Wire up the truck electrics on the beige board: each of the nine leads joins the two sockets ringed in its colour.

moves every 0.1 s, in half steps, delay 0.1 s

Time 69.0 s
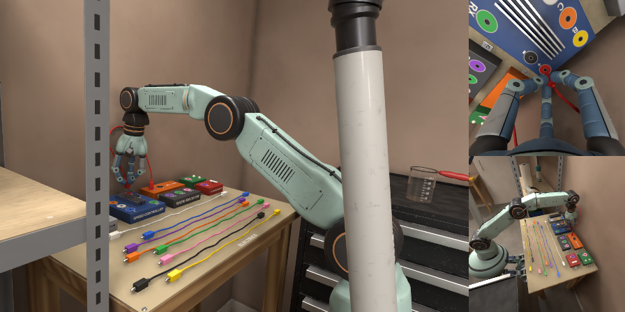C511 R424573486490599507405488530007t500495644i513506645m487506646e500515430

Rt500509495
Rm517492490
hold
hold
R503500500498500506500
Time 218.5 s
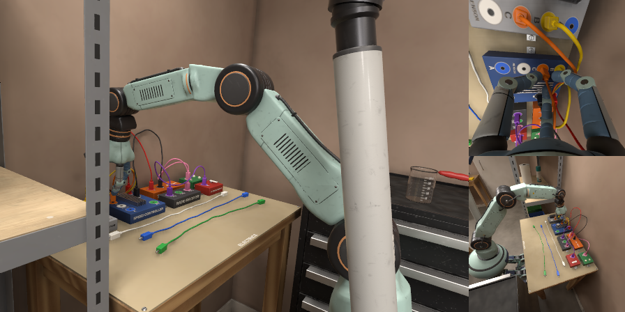C511 R420572463488599511444484582017t500484647i515508646m486508647e506499415

R500500503t500505500i496498500m505497500
Rt500505498i495498498m506497497
Rt500512494i485492492m515491491
Rt500501500i499500501m501499500
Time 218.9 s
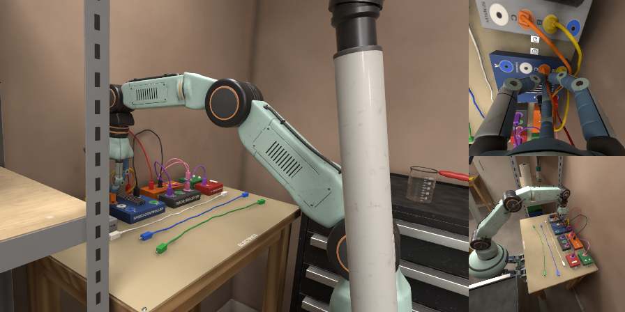C511 R420572464492600504443492582004t500490646i509505646m492505646e501506419

Ri501501501m499500501
R501500498t500504498i495498497m505497497
R503502497t500506497m506496496
R503504497i494497497m506496497
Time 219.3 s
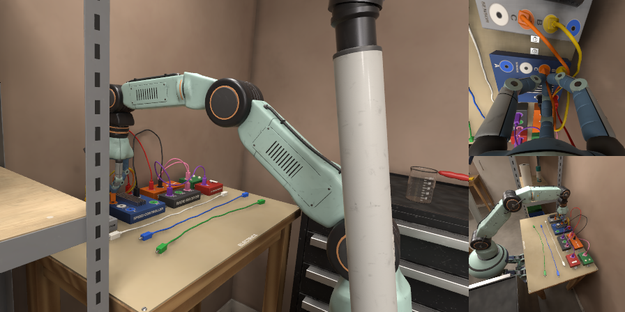C511 R420572463492600504443492582002t500491646i508504645m492505646e501506419

R503506497
R501512498
R500516500
R499522502
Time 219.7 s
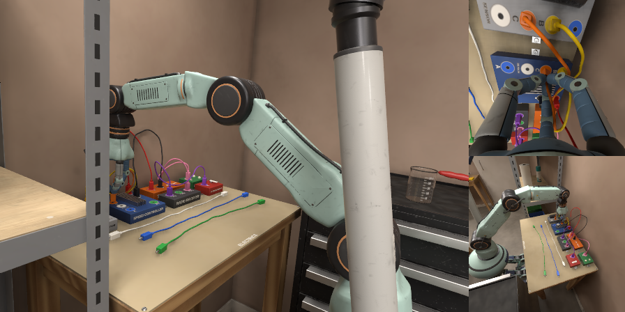C511 R420573463492600504444492582002t500491646i508504645m493504645e502505419

R496526502
R497526500
R497528500
R499522502
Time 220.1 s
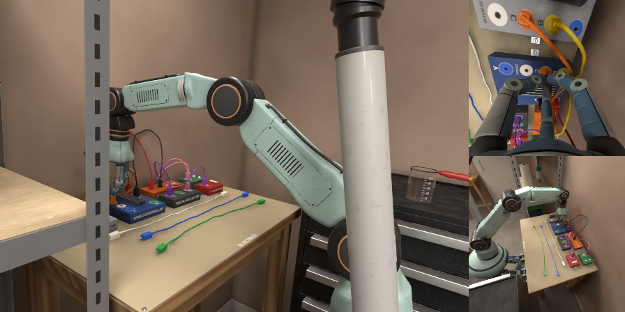C511 R420574463491600504444491582002t500491646i508504645m492505645e501505419

R500512500
R500504500
R501498498
R501496498t500501499i498499499m502499499
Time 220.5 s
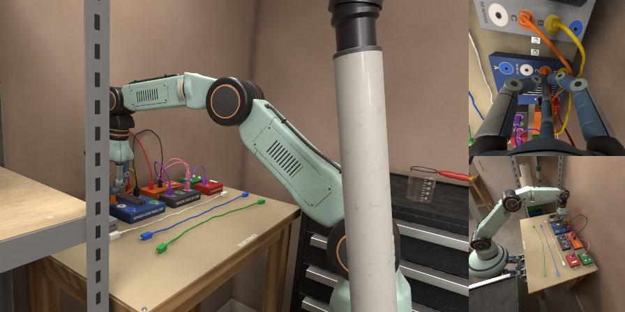C511 R420574463492600504444492582002t500491646i508504645m492504646e501505419

R500496500t500495500i504503500m496502500
R500496500t500490501i508505501m492505501
Ri509506501m491505501
Ri507504501
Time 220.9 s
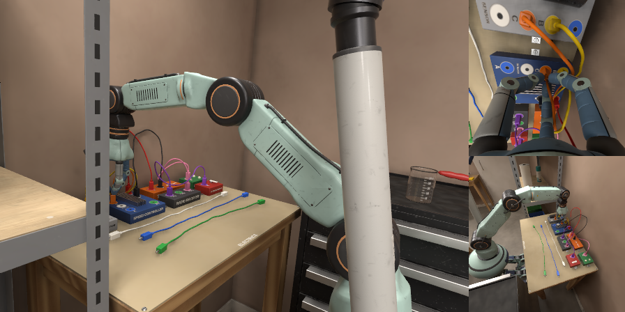C511 R420573463492600504444492582013t500485646i512507646m488507646e501505419

Rt500498500
Rm499500500
hold
Ri501501501
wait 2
R500496500
R500488500
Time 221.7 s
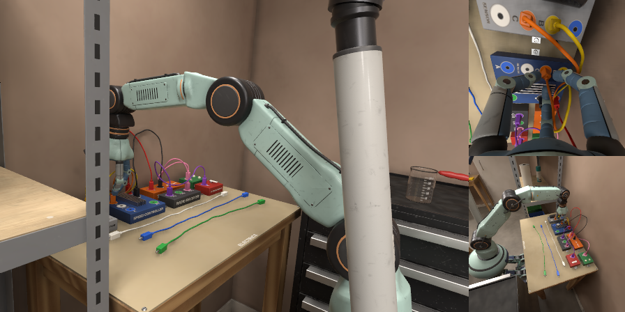C511 R420573463492600504443492582023t500481647i517510647m483509647e501505419

R506474492
R512462482498502499500
R520456472494514495500
R525460466486528491500i499500500
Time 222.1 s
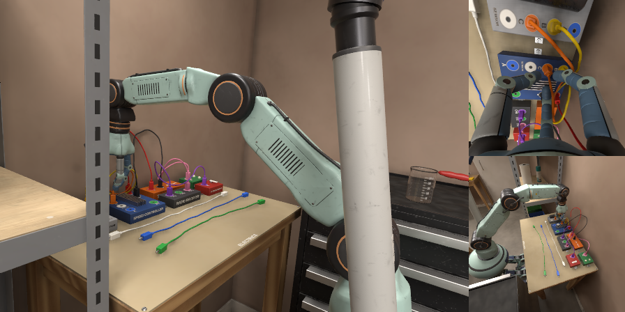C511 R421568461492600503444493582023t500481647i517510647m483509647e503503418

R528474463479542488500
R530486460473552488500
R530498460469556490500
R530504463468558492500
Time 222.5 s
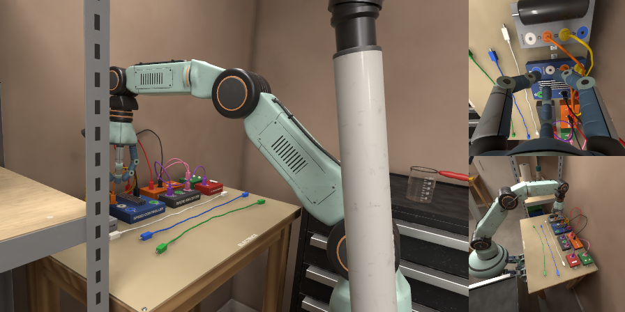C511 R427562453499600491470509595023t500481647i517510647m483509647e505501417

R529512467465558495500
R529516467467556499500
R528518466466558503500
R527520467468556507500
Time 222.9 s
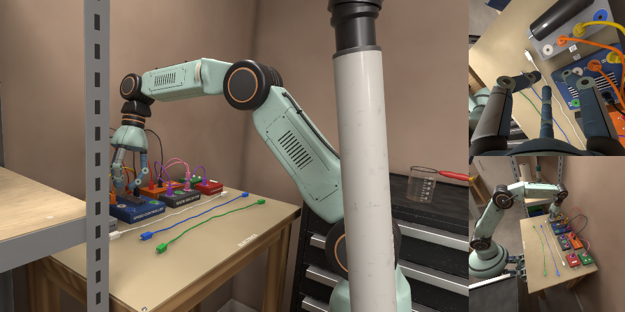C511 R434564444493594468514533593023t500481647i516510647m483509647e511495418

R528524469468556510500
R528528466471556513500
R523532465473556517500
R519536467478550518500
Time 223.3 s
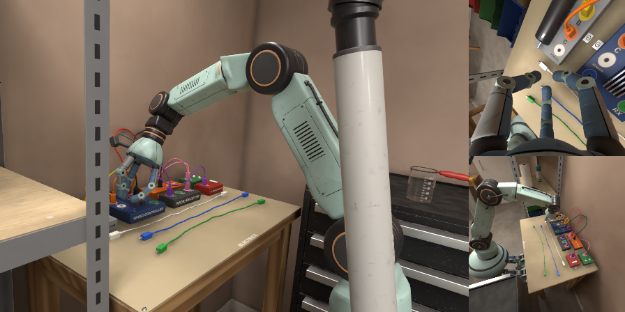C511 R439568436469584455546555570023t500481647i516510647m483509647e523486414

R513538472482542516500
R506536477487532513500
R503534484494518508500
R498526490497508503500
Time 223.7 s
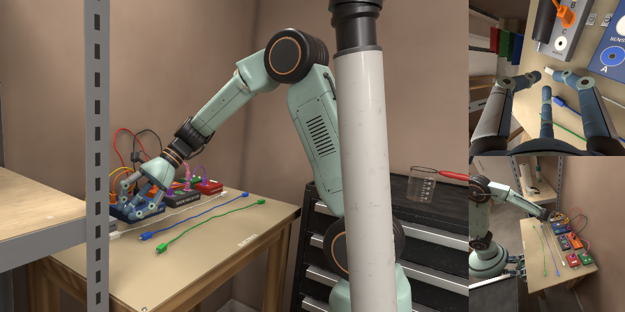C511 R441576430445572458557570544023t500481647i516510647m483509647e530481410

R497516495
hold
hold
hold
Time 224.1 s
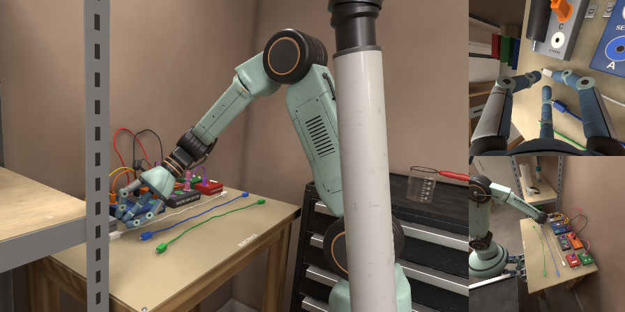C511 R440580429442571459558571541023t500481647i516510647m483509647e529482410

hold
R491504492
R483510486
R480516484
R483520483
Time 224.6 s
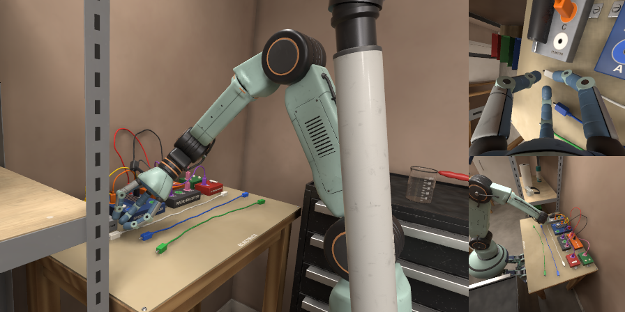C511 R439581427442571459558571541023t500481647i516510647m483509647e528482411

R487520487
R491520492
R494516495
R497512497t500505500i496497500m505498500
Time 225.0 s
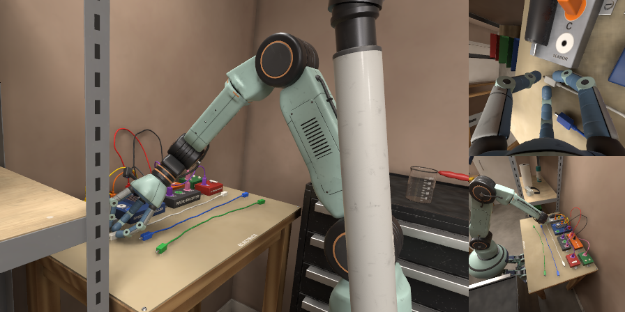C511 R435585425442571459558571541023t500481647i516510647m483509647e525484411

R500508500t500504499i495496498m505497498
Rt500509496i488493494m511494494
Rt500512493i482491489m517491490
R500502500t500512494i482491489m518491490
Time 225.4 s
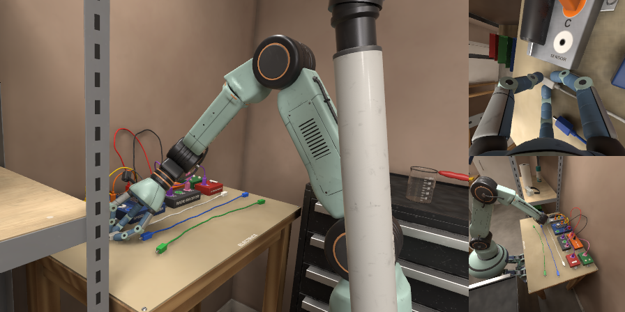C511 R435587424442571459558571541014t500486645i514506646m486506646e524485412

Rt500506497i485494491m516494491
Rt500505498i484493491m518495491
Rm518495490
Ri484494491
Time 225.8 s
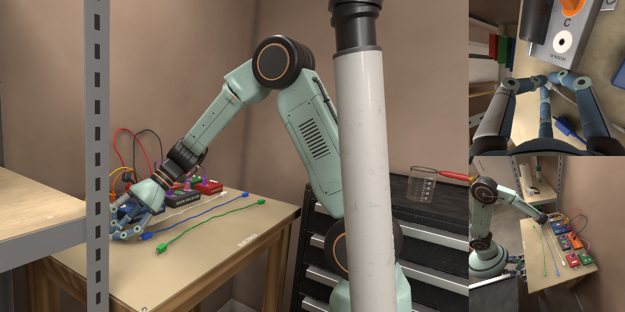C511 R435587424442571459558571541007t500492643i512504645m487504645e524485412

Ri483494491
hold
hold
R500496500m519496490
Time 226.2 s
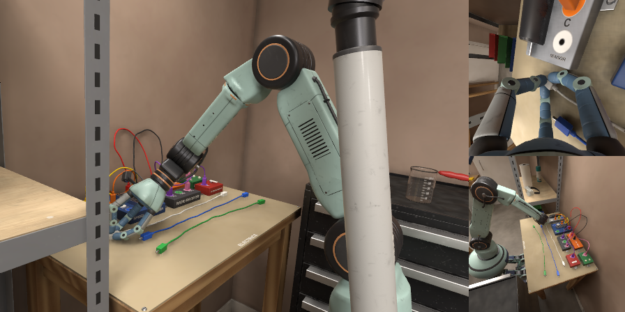C511 R435587424442571459558571541007t500492643i512504645m487504645e524485412

R500488500
R500474500501500498500i483495490
R498462499503496497500t500504498
R497464497509484489500
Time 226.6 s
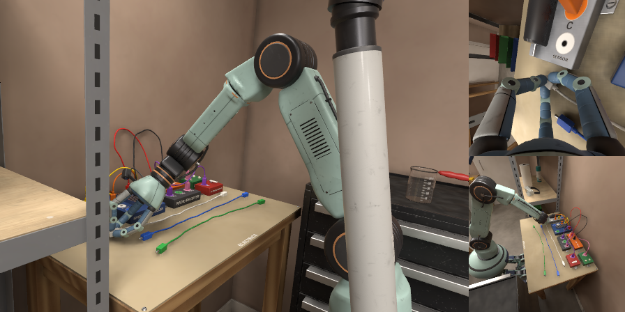C511 R435584424443571459558570541007t500492643i512504645m487504645e525484411

R496472499516472480500m519496489
R494478501523464475500
R494480501529460474500
R494480501533458475500m520497489
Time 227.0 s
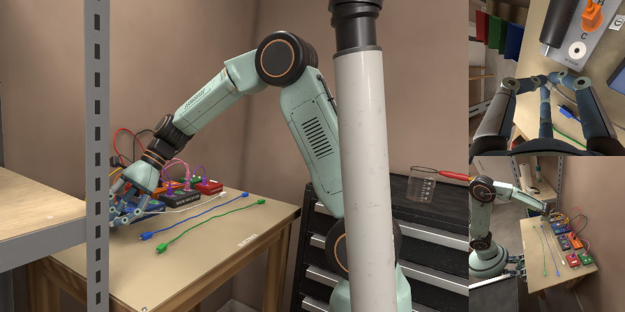C511 R435578424460582459557557559007t500492643i512504645m487504645e524484410

R494480501535456477500
R494482498535456479500
R495482496538456482500i482495490
R495484496540456486500t500503498
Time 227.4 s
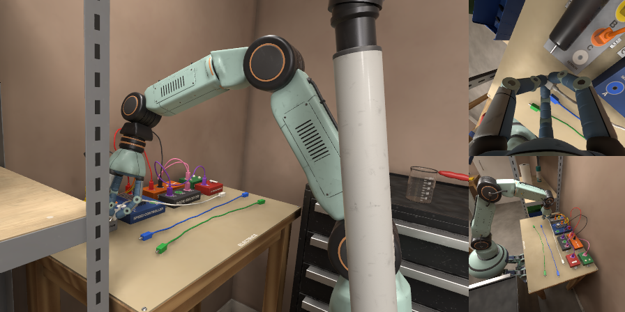C511 R435574424487595473540530587007t500492643i512504645m487504645e518487408

R494486498540456489500
R493486499540456492500m520497489
R490488500541456497500
R490494502541458500500
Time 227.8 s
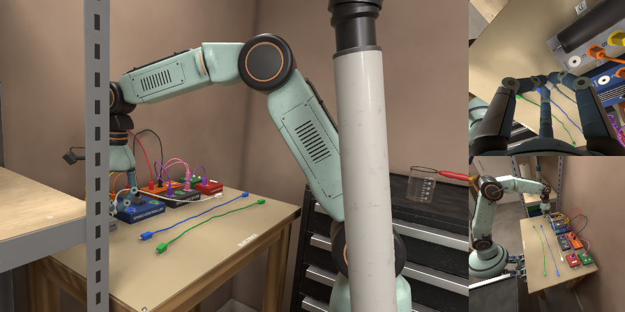C511 R434571425500600502510498600007t500492642i512505645m487504645e515487402

R491498505542456503500t500503499
R492504506541456507500m521497489
R494510508541458510500
R494512511538458513500
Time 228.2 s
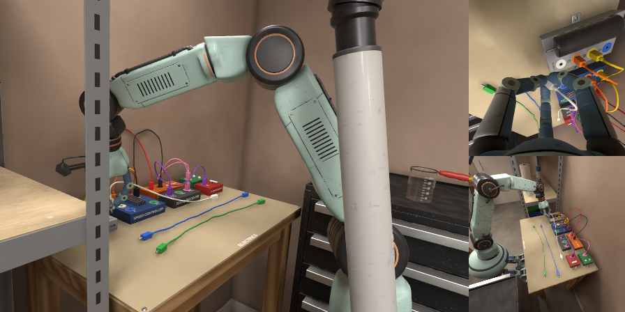C511 R431570427493595531478468592007t500492643i512504645m487504645e518484397

R494512511536458516500m521497488
R493510512531464515500i481496490
R491510514524472512500t500502499
R488510518512484507500
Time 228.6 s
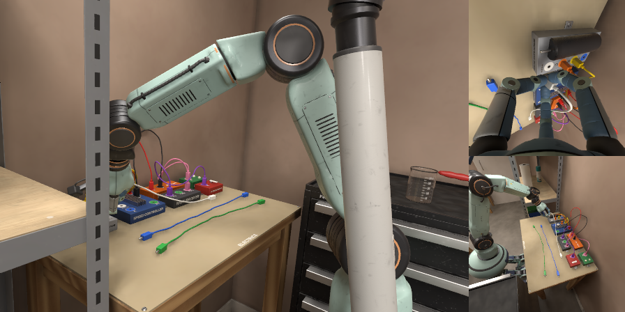C511 R429572430471582550458442570007t500492643i512505645m487504645e524480395

R484510523i481495489
R488506518
R494502511m522497488
R499500504502500501500
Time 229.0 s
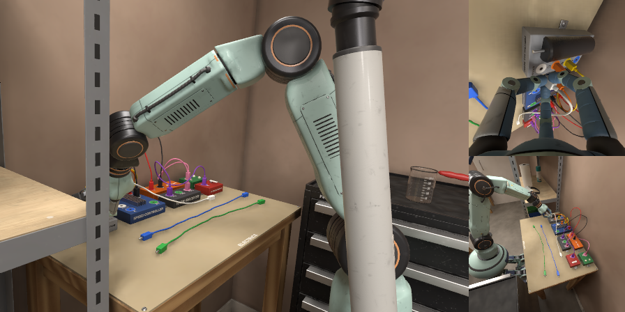C511 R426574434464578552455437564007t500492643i512505645m487504645e523481396

hold
Rm522498488
Rt500501499
hold
